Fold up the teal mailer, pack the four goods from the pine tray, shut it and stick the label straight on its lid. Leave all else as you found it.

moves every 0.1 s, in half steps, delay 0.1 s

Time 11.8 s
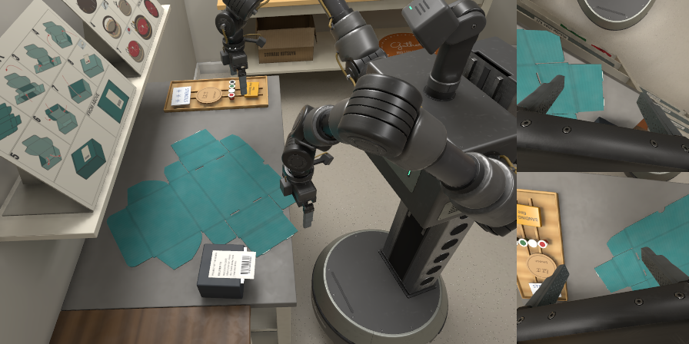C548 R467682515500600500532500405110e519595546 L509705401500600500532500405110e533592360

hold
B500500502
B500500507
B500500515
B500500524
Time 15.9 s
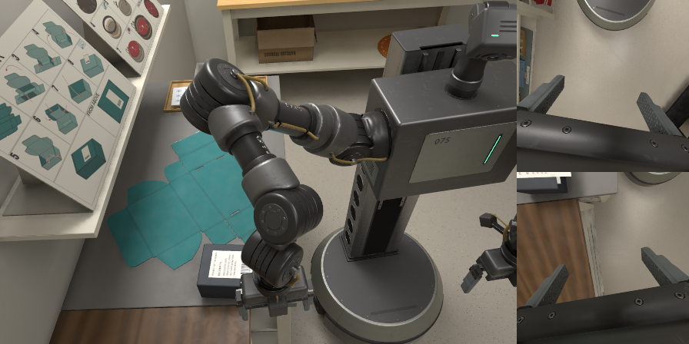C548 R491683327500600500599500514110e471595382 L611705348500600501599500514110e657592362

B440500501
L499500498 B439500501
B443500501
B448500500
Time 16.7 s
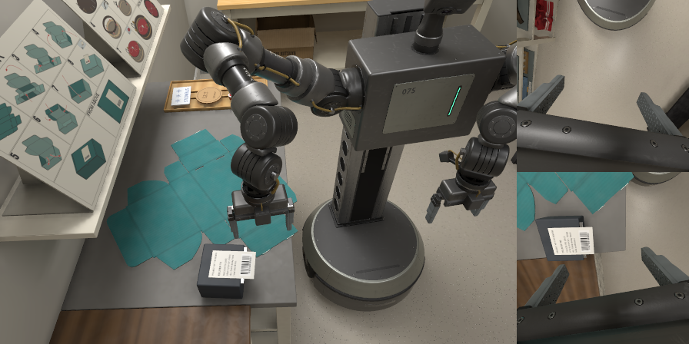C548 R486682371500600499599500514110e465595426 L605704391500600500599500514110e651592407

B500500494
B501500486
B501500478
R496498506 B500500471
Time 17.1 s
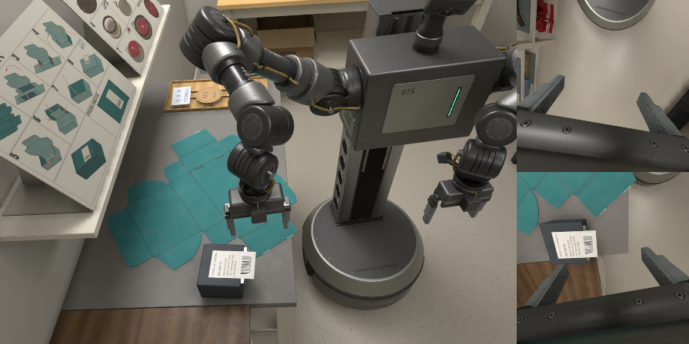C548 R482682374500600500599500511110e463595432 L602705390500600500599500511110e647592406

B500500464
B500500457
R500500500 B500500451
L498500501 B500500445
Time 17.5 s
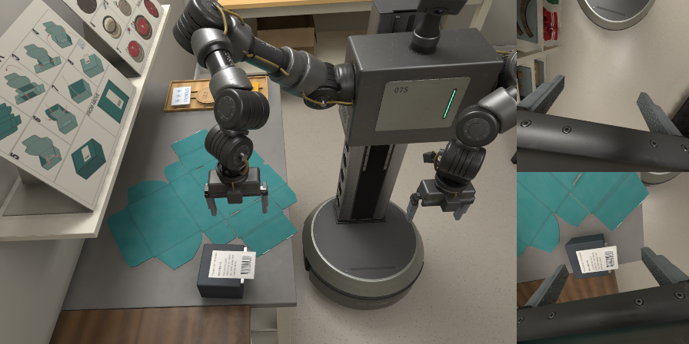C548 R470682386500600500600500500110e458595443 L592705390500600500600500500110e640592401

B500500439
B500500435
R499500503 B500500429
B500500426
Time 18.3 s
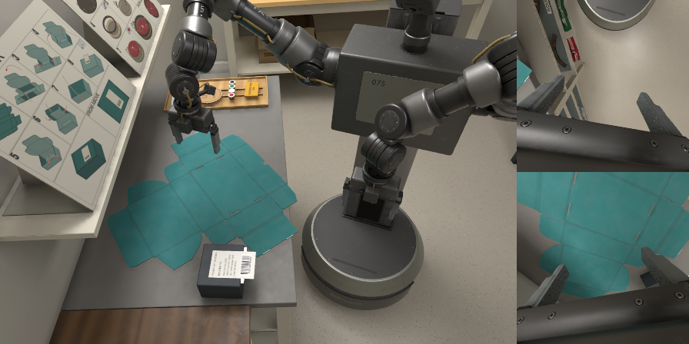C548 R439682447500600500591500459110e452595502 L551705399500600500591500459110e602592389

B500500416
B500500416
B500500419
B500500420
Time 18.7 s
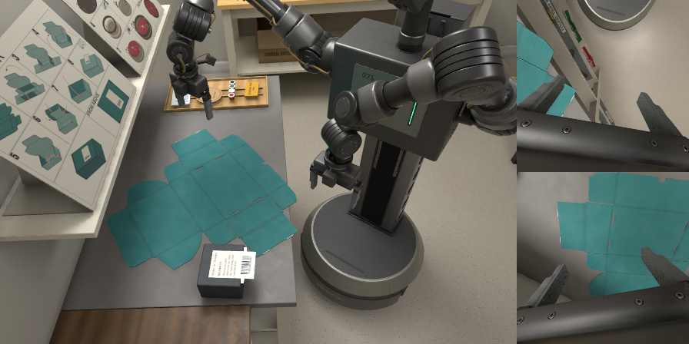C548 R434682487500600500578500437110e460595537 L531705412500600500578500437110e577592390

B500500421
B500500423
B500500427
B500500432
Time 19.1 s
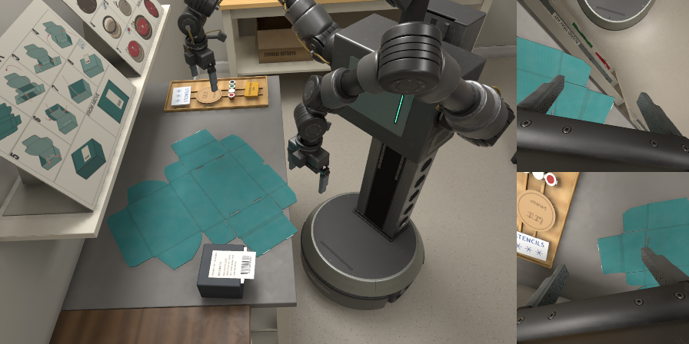C548 R439682524500600500561500421110e476595567 L515705429500600500561500421110e554592397

B500500438
R501498497 B500500442
B500500449
B500500454
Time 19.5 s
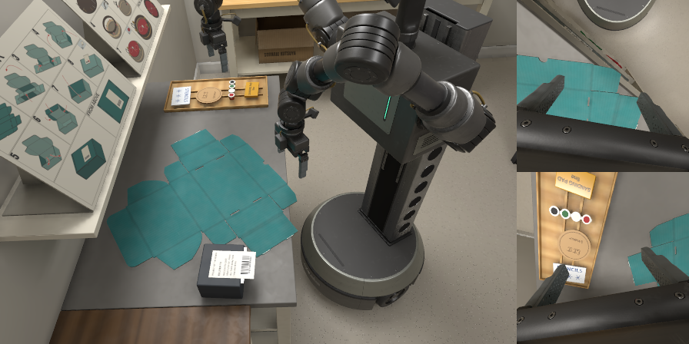C548 R448682551500600500545500411110e494595588 L506705444500600500545500411110e538592406

R499500498 B500500461
B500500467
B500500475
L501500497 B500500482
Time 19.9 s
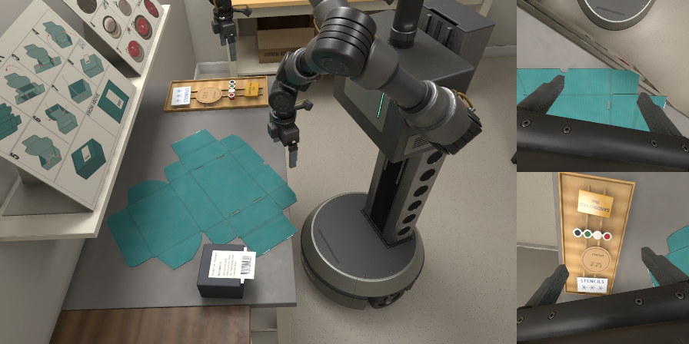C548 R456682567500600500535500406110e506595599 L501705454500600500535500406110e528592413

R500498496 B500500490
hold
hold
hold
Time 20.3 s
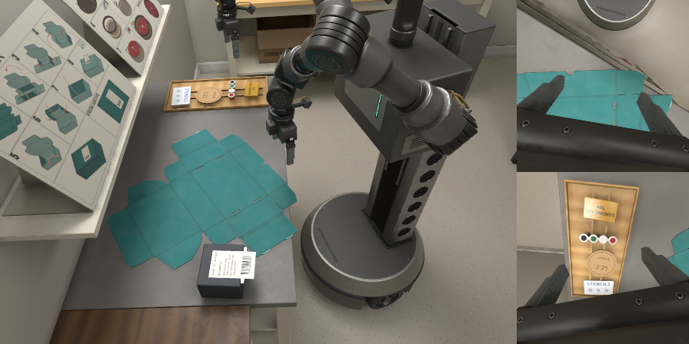C548 R458682570500600500532500405110e511595602 L501705457500600500532500405110e526592416

hold
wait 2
R501500502500498500500
R498500505498496501500
R496500511496490504500
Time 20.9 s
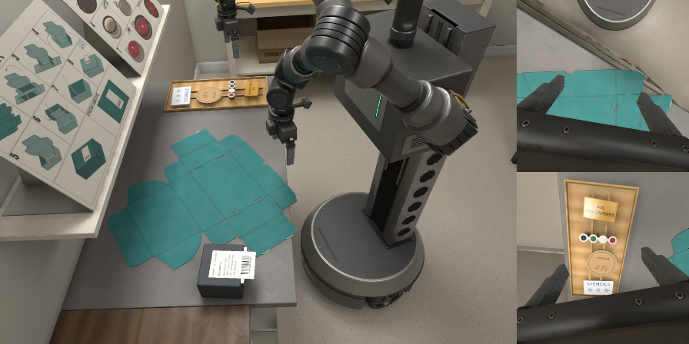C548 R458682571500600500533500406110e511595602 L501705457500600500532500405110e526592415

R497500515494486505500
R497500521493482508500
R497502524491478509500
R494504528488472513500
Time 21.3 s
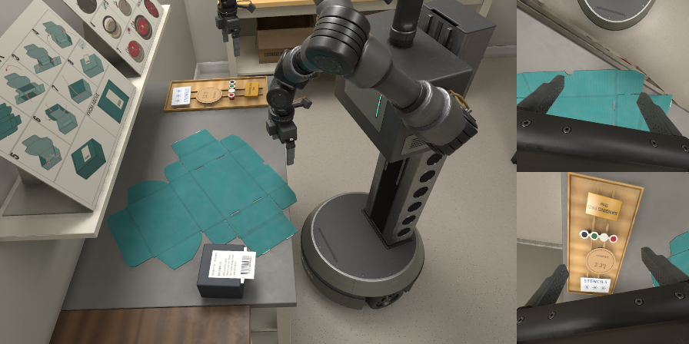C548 R457682574496600495543497410110e515598608 L501705457500600500532500405110e526592415

R492510529487466513500
R492514529488462515500
R491518527489458519500
R489522523488454522500
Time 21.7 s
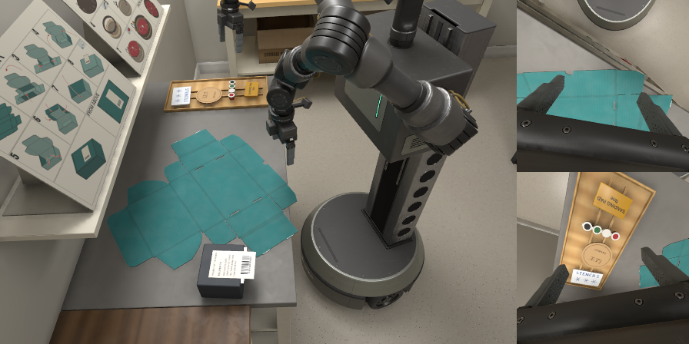C548 R456684579490598486560495420110e519605615 L501705457500600500532500405110e526592415

R488526517488450524500
R485532510489446528500
R480536501491442531500
R477538489492440533500e509584536
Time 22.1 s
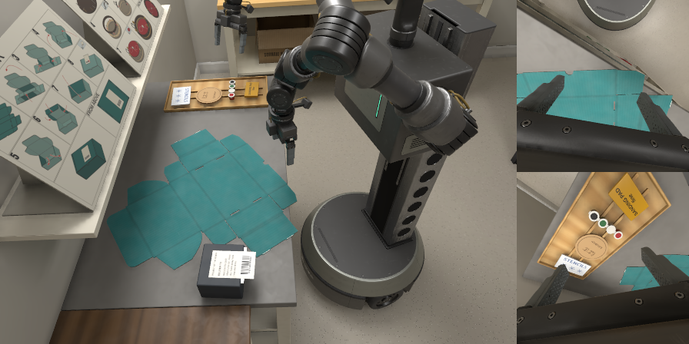C548 R453690583480594471586503449110e526620626 L501705457500600500532500405110e526592415

R473540478492436538500e503592532
R470540463494434541500e492598524
R465538453498432544500e484594517
R462536438500430549500e474592506
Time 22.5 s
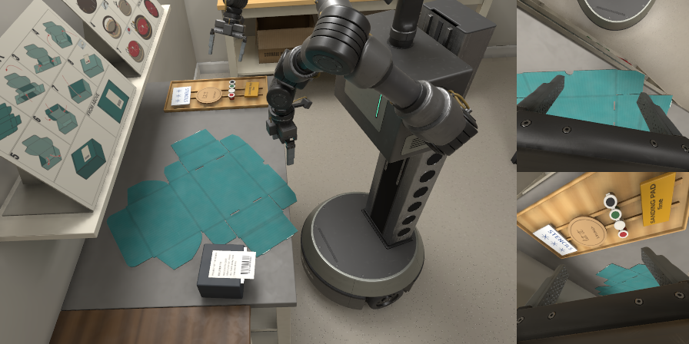C548 R449697579473587458596522484110e526634631 L501705457500600500532500405110e526592415

R458532427504428552500e462586497
R458524416505428554500
R456516408506430555500e448574481
R457508403507432557500e444562474
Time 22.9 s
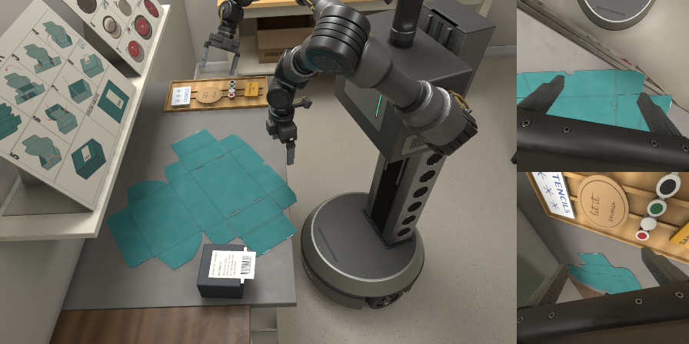C548 R440704563469576443576556534110e516655629 L501705457500600500532500405110e526592415

R459500397509434558500e439550468
R462494394512436559500e436538463
R467488396512438559500e434530459
R470482396513440556500e437520456
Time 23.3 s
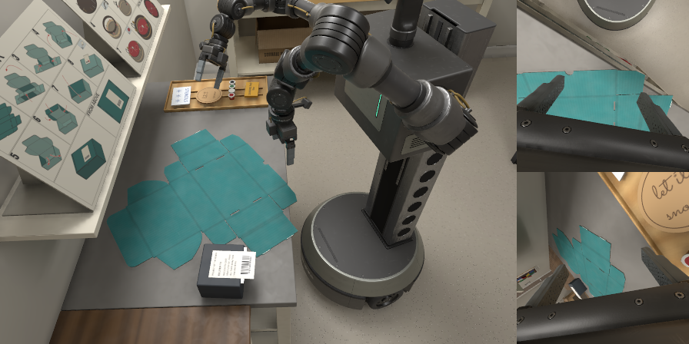C548 R432704546469569434534573560110e507662624 L501705457500600500532500405110e526592415

R474478401512446554500e442514456
R478476408513450552500e443508455
R483474414513454552500e450502458
R485474422513458547500e455496460
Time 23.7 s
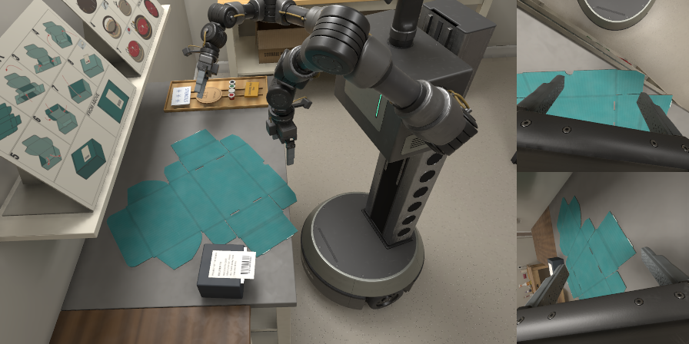C548 R427701526471563428481570569110e495666615 L501705457500600500532500405110e526592415

R490476431512464541500e461494464
R493478441509470536500e466490468
R495480451508474529500e473490473
R496482462507480523500e477492476
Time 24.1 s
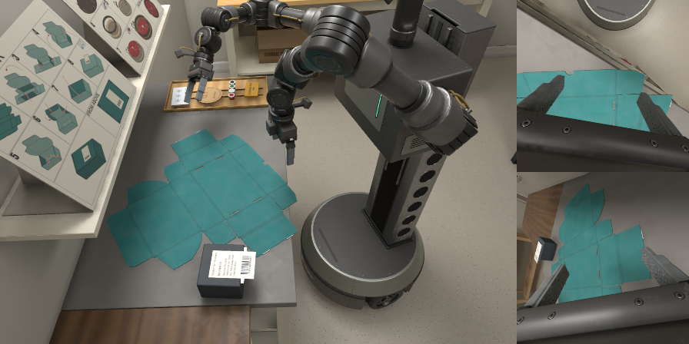C548 R425696512472561426445553564110e486665608 L501705457500600500532500405110e526592415

R497486472505486518500e486492485
R498492483504490512500
R500496491
R501500497
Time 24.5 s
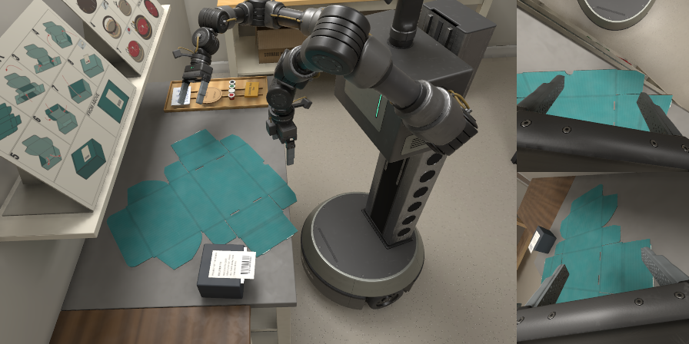C548 R424693506472560425431542559110e483663604 L501705457500600500532500405110e525592415

hold
hold
hold
R497506490508502498486 L489500479504460498488
R493514481516504496473 L478502457509418495476
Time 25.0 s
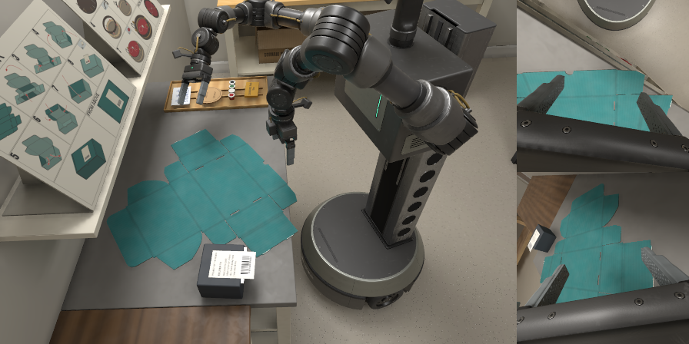C548 R424693505472560425431542559110e483663604 L501705457500600500532500405110e525592415

R488518472521504496500 L472504440512394494500
R487520471522506495472 L470506437512392494471e499526413
R489518474522506495500 L471504443510394493500e503524422
R489516479522506495487 L471502447510394493488e507524425
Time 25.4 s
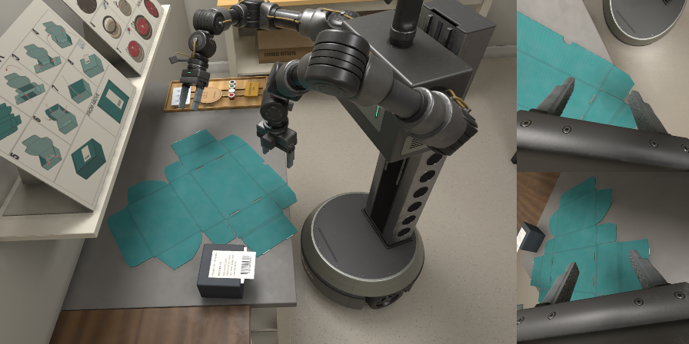C548 R422697501472569433434537566070e477661596 L496705447502600508582503442075e524597400

R490516480520504495500 L473502446510394493500e510526423
R490518476522504495487 L468502442511392495488e513526424
R489518474522506495500 L468504442512392496500e516524429
R489516474522506495487e473470438 L467502440509392500489
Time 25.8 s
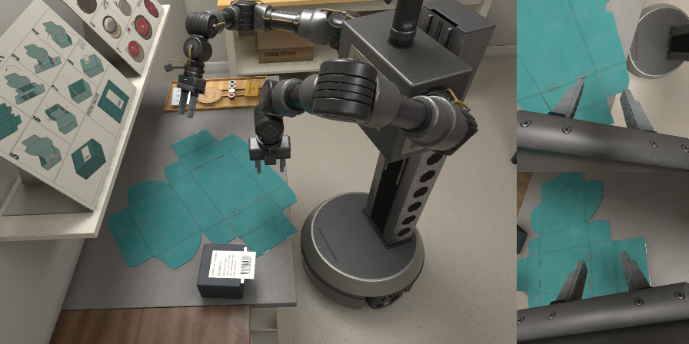C548 R420700497473579445437529572044e470658585 L490706436498599515599500511050e526602385

R491516478521504496500e477460442 L468504442507394505500
R491516478521504498486e479458441 L466502441507394510488
R491516478521506498500e481458436 L465502439505392511500
R490516476523506497490e483456430 L465500435505392511488
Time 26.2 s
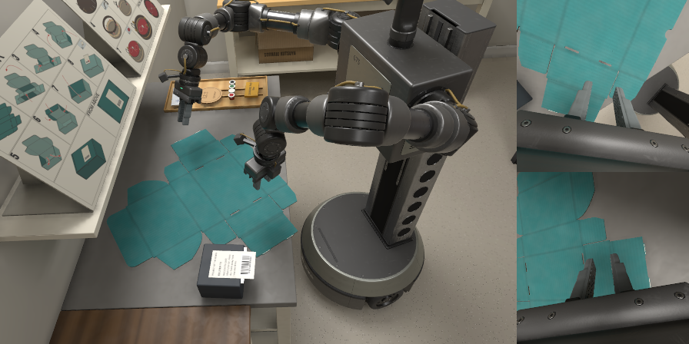C548 R418703492473587458440519578017e465651573 L483707425485598515567499575027e530605374

R488518477522504495500e486456429 L467504434504392512500
R486518478521504498495e489458425 L467502436505392513492
R478530478516504501500 L470502437504392512500
R470546477509504504500 L469506435504396512495e481520507
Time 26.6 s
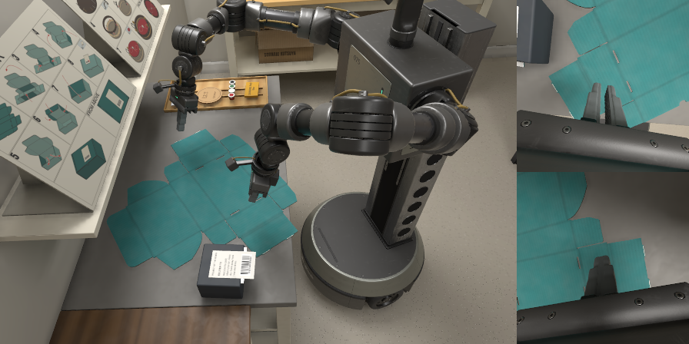C548 R415707487474592472443509582000e462643560 L477707412471596501499499600003e531607372

R459564476504502507500 L459532438499420512500e466556495
R454570476502500508500 L450564440494450510500e457578495
R452574475501500511500 L441594440490476507500e453602492
R454566476501500511500 L442600447489492505500e458600497
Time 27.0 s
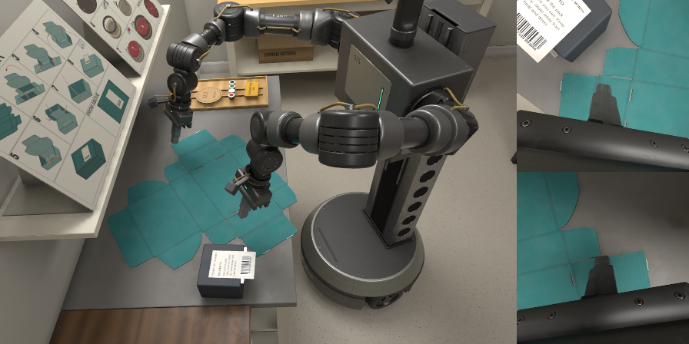C548 R407720482470593477444502583000e460649548 L467715398468593482445497583000e523621371

R471542483 L462570465490500503500e474570497
R488516495 L486530485495502503500e489528501
Le498504501
hold
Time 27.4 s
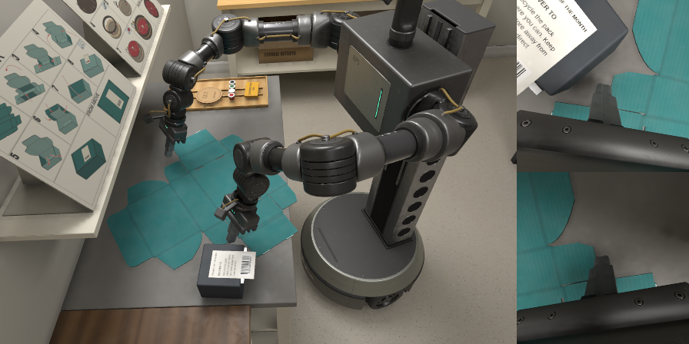C548 R402727479466591478444500583000e460653544 L461727392466591477444500583000e519629371

hold
R499502498
hold
L499500503
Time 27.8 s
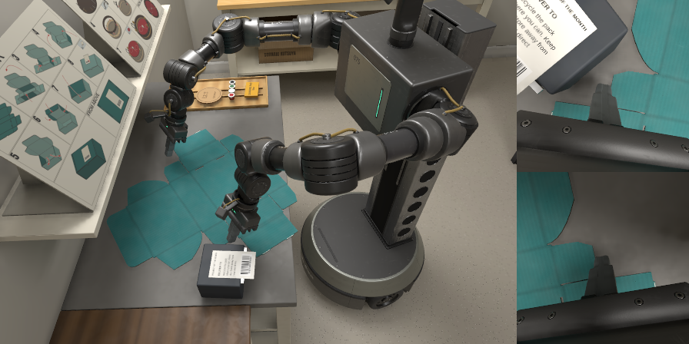C548 R402727479466591477444500583000e460653544 L461727392466591477444500583000e519629371

hold
hold
hold
R498522496 L497524499
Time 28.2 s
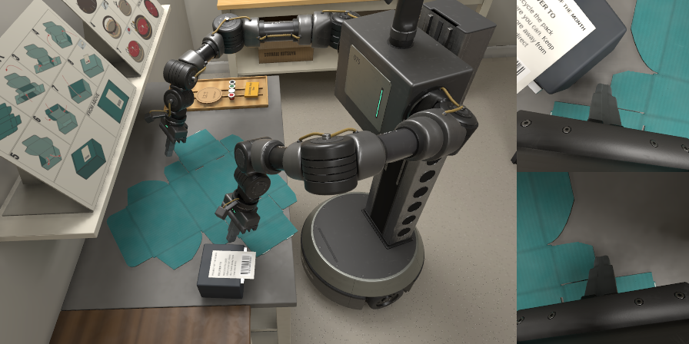C548 R402727479466591477444500583000e460653544 L461727392466591477444500583000e519629371

R497542495 L496546500
R499544494 L496546502
R499528494 L496528504
R505510493 L495508507
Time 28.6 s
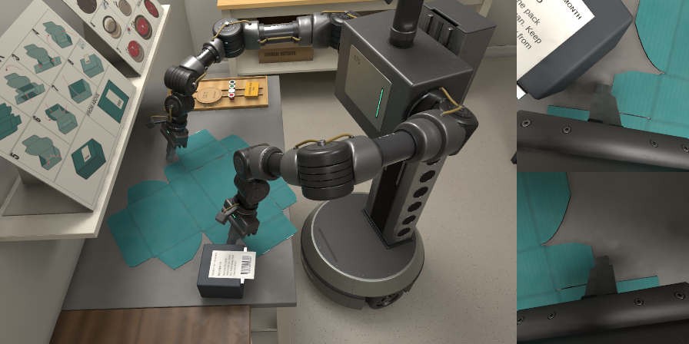C548 R401734479466591478444500583000e460657542 L460734392466591477444500583000e517635372

R508500489 L496500509
R506492490497500499500 L496492509503500501500
R503482492496498496500 L496482504504500503500
R504468491493498495500 L495468507506500504500
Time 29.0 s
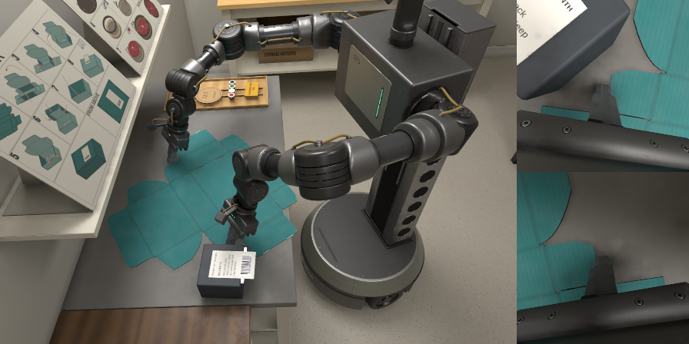C548 R402734478466591477445500583000e460657542 L459734393466591477444500583000e517635372

R508460489491500496500 L495460512509500504500
R512458485490500494500 L492458515510500506500
R511464486490498494500 L491464513510500506500
R498484501493498495500 L501484497508500507500
